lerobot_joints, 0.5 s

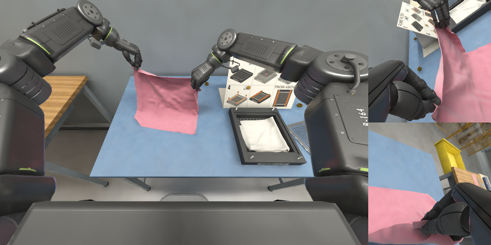R joints 97 26 -103 66 138 -70 -99, 578 -62 211, 21 14 -97, -56 83 0, 0, tips 9 38 105, 16 44 106, 3 44 106, -10 39 102, -23 39 92. L joints 99 35 -95 51 128 -76 -62, 639 213 274, 0 0 -100, -26 97 0, 0, tips 7 -39 103, 18 -41 105, 1 -43 107, -10 -38 102, -23 -40 92. Torso joints 773. Base. Head 0 55. Camera 127 0 582, 57 0 -82, 0 -100 0
{"right_j1.pos": 97.5, "right_j2.pos": 26.2, "right_j3.pos": -103.1, "right_j4.pos": 66.3, "right_j5.pos": 138.2, "right_j6.pos": -70.1, "right_j7.pos": -99.2, "right_grip.pos": 0, "right_thumb_x.pos": 9.2, "right_thumb_y.pos": 37.6, "right_thumb_z.pos": 104.8, "right_index_x.pos": 15.8, "right_index_y.pos": 43.6, "right_index_z.pos": 105.8, "right_middle_x.pos": 3.5, "right_middle_y.pos": 44.4, "right_middle_z.pos": 106.3, "right_ring_x.pos": -10.3, "right_ring_y.pos": 38.5, "right_ring_z.pos": 102.4, "right_little_x.pos": -22.9, "right_little_y.pos": 39.3, "right_little_z.pos": 91.9, "left_j1.pos": 99.3, "left_j2.pos": 34.8, "left_j3.pos": -95.0, "left_j4.pos": 50.8, "left_j5.pos": 127.8, "left_j6.pos": -76.2, "left_j7.pos": -61.7, "left_grip.pos": 0, "left_thumb_x.pos": 6.7, "left_thumb_y.pos": -38.8, "left_thumb_z.pos": 103.0, "left_index_x.pos": 17.5, "left_index_y.pos": -41.1, "left_index_z.pos": 105.2, "left_middle_x.pos": 1.4, "left_middle_y.pos": -42.9, "left_middle_z.pos": 107.4, "left_ring_x.pos": -10.4, "left_ring_y.pos": -38.4, "left_ring_z.pos": 102.2, "left_little_x.pos": -23.2, "left_little_y.pos": -39.8, "left_little_z.pos": 91.9, "t1.pos": 772.6, "forward.pos": 0.0, "left.pos": 0.0, "turn_left.pos": 0.0, "pan.pos": 0.1, "tilt.pos": 55.0}

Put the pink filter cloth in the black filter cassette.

{"right_j1.pos": 94.2, "right_j2.pos": 24.7, "right_j3.pos": -103.4, "right_j4.pos": 63.1, "right_j5.pos": 137.6, "right_j6.pos": -69.1, "right_j7.pos": -102.0, "right_grip.pos": 0, "right_thumb_x.pos": 15.4, "right_thumb_y.pos": 61.5, "right_thumb_z.pos": 94.8, "right_index_x.pos": 16.9, "right_index_y.pos": 30.7, "right_index_z.pos": 100.7, "right_middle_x.pos": 4.0, "right_middle_y.pos": 36.1, "right_middle_z.pos": 102.2, "right_ring_x.pos": -10.2, "right_ring_y.pos": 38.9, "right_ring_z.pos": 102.3, "right_little_x.pos": -23.5, "right_little_y.pos": 39.3, "right_little_z.pos": 91.6, "left_j1.pos": 90.6, "left_j2.pos": 25.8, "left_j3.pos": -92.9, "left_j4.pos": 33.1, "left_j5.pos": 127.4, "left_j6.pos": -75.9, "left_j7.pos": -72.7, "left_grip.pos": 0, "left_thumb_x.pos": 14.9, "left_thumb_y.pos": -55.2, "left_thumb_z.pos": 95.7, "left_index_x.pos": 15.9, "left_index_y.pos": -28.7, "left_index_z.pos": 99.3, "left_middle_x.pos": 4.3, "left_middle_y.pos": -33.9, "left_middle_z.pos": 102.6, "left_ring_x.pos": -10.4, "left_ring_y.pos": -38.9, "left_ring_z.pos": 102.2, "left_little_x.pos": -23.1, "left_little_y.pos": -39.3, "left_little_z.pos": 91.9, "t1.pos": 773.4, "forward.pos": 0.1, "left.pos": 0.0, "turn_left.pos": 0.0, "pan.pos": 0.0, "tilt.pos": 55.0}
